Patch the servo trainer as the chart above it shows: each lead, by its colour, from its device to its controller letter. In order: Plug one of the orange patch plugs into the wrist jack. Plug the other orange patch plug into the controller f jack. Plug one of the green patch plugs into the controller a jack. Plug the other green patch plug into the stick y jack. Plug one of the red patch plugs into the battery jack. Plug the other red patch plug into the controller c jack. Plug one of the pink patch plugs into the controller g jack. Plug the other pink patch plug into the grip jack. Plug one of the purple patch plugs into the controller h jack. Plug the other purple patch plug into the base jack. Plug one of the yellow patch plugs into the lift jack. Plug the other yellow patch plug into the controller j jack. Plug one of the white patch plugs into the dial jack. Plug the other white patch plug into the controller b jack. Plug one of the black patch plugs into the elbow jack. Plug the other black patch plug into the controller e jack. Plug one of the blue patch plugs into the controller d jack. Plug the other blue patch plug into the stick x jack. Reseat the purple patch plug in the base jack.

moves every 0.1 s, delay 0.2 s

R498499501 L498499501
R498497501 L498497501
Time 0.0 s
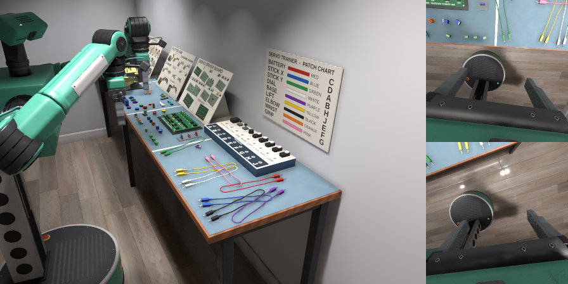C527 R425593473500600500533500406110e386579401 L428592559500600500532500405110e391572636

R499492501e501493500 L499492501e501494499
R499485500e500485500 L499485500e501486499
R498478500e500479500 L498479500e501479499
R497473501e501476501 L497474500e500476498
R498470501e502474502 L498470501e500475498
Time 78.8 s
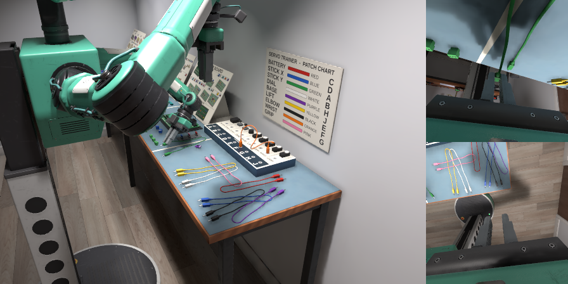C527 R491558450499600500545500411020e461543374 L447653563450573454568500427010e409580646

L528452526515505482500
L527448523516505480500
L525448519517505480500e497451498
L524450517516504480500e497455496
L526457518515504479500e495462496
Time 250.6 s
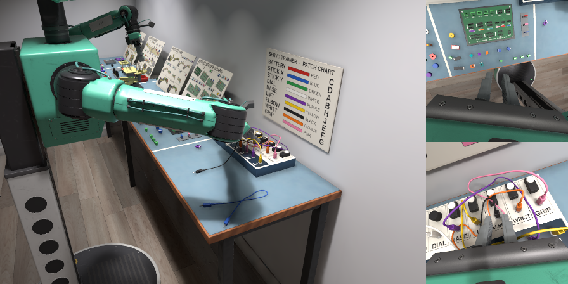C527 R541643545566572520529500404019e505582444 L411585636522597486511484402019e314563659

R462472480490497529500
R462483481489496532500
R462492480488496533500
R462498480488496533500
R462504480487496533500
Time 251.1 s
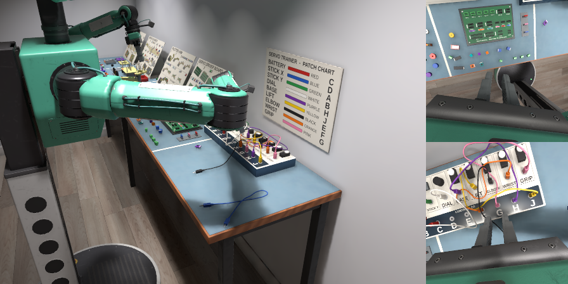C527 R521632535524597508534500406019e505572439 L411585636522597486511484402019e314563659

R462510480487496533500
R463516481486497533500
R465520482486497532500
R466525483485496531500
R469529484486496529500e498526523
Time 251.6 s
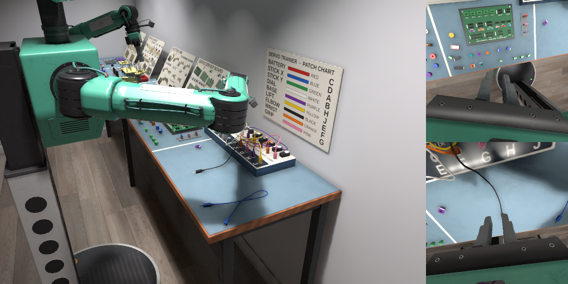C527 R503638526467593485541500409019e505578444 L411585636522597486511484402019e314563659

R472533486489497523500
R477534488492498516500
R484530490495499509500
R491522494
R496512497
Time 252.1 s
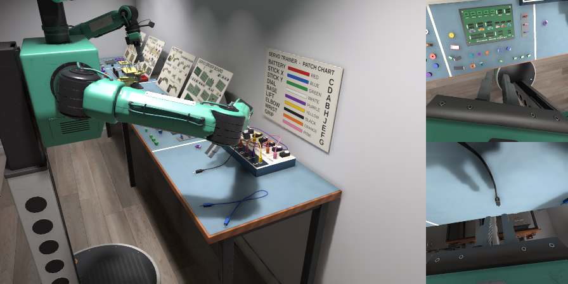C527 R490654520437571468545500411019e503591451 L411585636522597486511484402019e314563659

hold
hold
hold
R493507493
R486516488500501500500
R485521488
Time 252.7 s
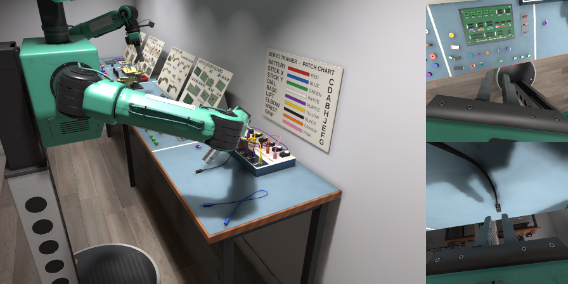C527 R489657520437571468545500411019e503594450 L411585636522597486511484402019e314563659

R489519492
R495511496
R498504498501500500481
hold
R499500499500500500500
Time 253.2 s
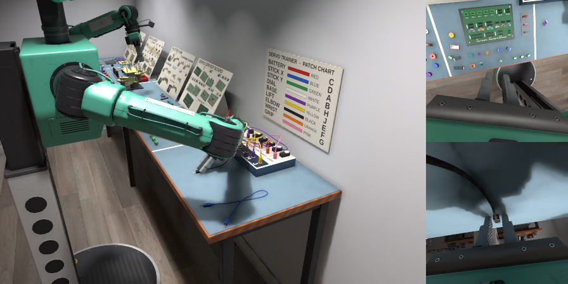C527 R484665516437571468544500410019e501597447 L411585636522597486511484402019e314563659

R499500499
R499499499
R500490500
R502478502
R508466509502500496500
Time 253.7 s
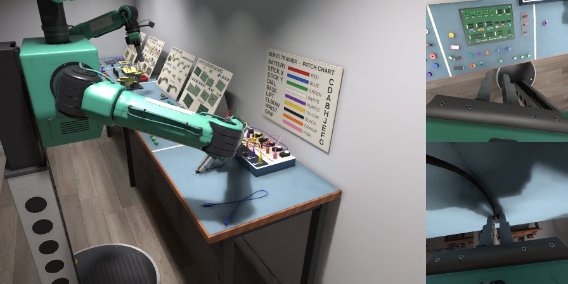C527 R484665516437571468544500410010e502597447 L411585636522597486511484402019e314563659

R513460516505500492500
R517459522509500483500e507469501
R520463525513500475500e507465498
R521467527515500470500
R520472527516500469500
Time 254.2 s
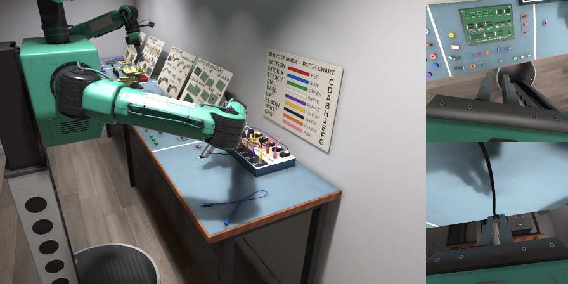C527 R490648523450583475544500410010e505584447 L411585636522597486511484402019e314563659

R521476527517500469500
R522479527516500469500
R523482529516500469500
R523484530516499469500
R523488530516499469500
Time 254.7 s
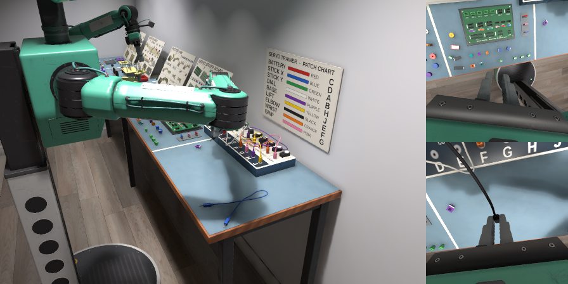C527 R501635538504600501544500410010e506573446 L411585636522597486511484402019e314563659

R524493531516500469500
R528503535516500470500
R529514536514500473500
R524527527509500482500
R516536516505500491500
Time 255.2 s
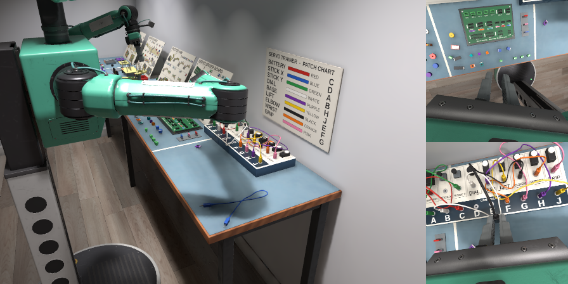C527 R515632556554580527545500411010e506575454 L411585636522597486511484402019e314563659

R508534506
R502527500
R500514498
hold
hold
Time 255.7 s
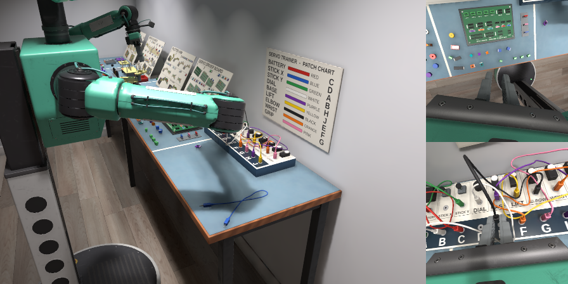C527 R521647562563571532545501411010e505585458 L411585636522597486511484402019e314563659

hold
R500504497
R500507497
R500507497
R499505498
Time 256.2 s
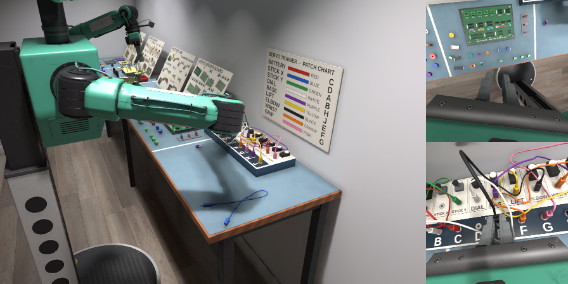C527 R521649562563571532544500410010e505585457 L411585636522597486511484402019e314563659

R499505499
R499507499
R499510499
R499513498
R499514498
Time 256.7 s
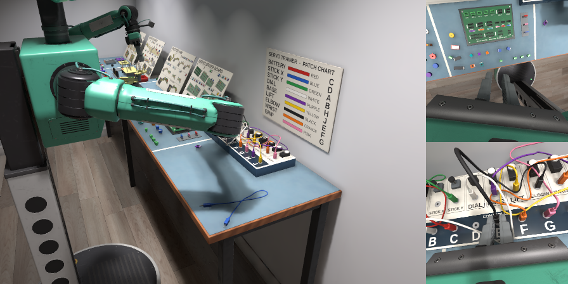C527 R521652562564570532544500410010e504587458 L411585636522597486511484402019e314563659

R499516498
R499513498
hold
R500508498
R500503498
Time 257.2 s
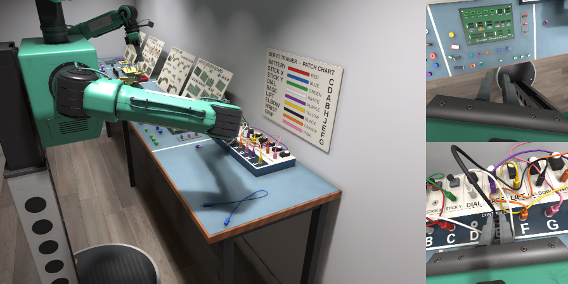C527 R521654562565568533544500410010e504589458 L411585635522597486511484402019e314563659

R499501498
hold
hold
hold
R499501498499500501515
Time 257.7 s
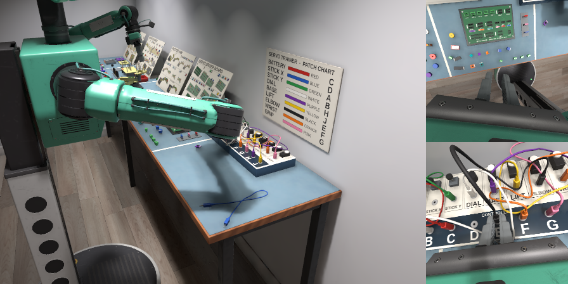C527 R521654562564570532545500410010e504588458 L411585636522597486511484402019e314563659

R499501498499500501509
hold
hold
R499497498
R496490496
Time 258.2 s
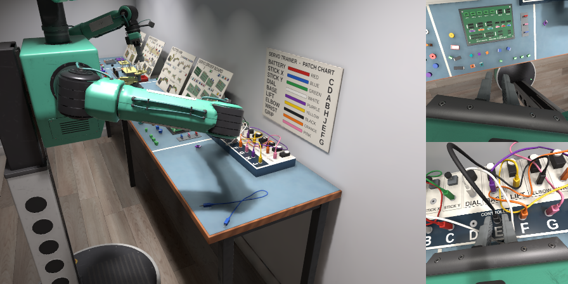C527 R521654562563571531545500410019e504588458 L411585636522597486511484402019e314563659

R492481491
R488472483
R486466473499500502500
R486465460497501507500
R487467449494502513500
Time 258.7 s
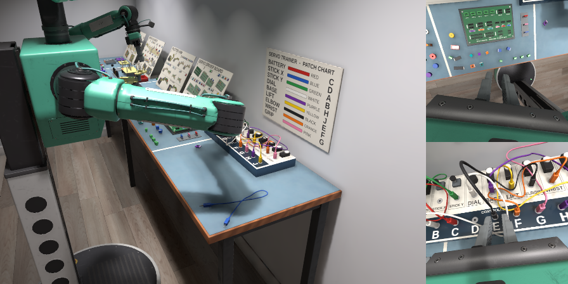C527 R517644556562572531545500411019e505583452 L411585636522597486511484402019e314563659

R489474441490504520500
R491481438487505526500
R492488438486506530500
R492494438487506532500
R492499438487506533500
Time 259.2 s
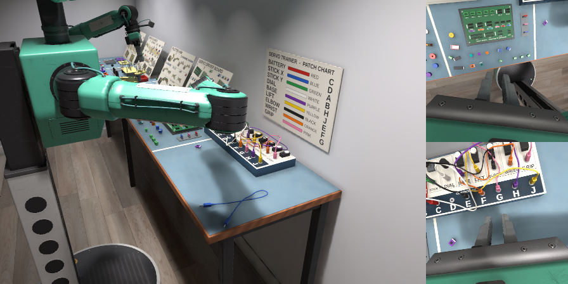C527 R511632527533593514539500408019e503570428 L411585636522597486511484402019e314563659

R493503438488506533500
R493507439488506533500
R492511440489506533500e489507475
R491515441490505533500e490507479
R491520441490505532500
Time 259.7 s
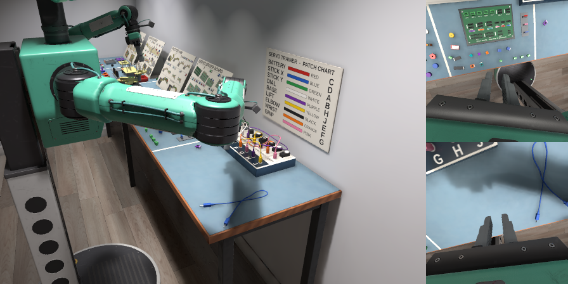C527 R506634496477597493529500404019e497571411 L411585636522597486511484402019e314563659

R490526442491505530500
R489531446493504525500
R489533457495503517500
R489533468497502510500
R491528481498501505500
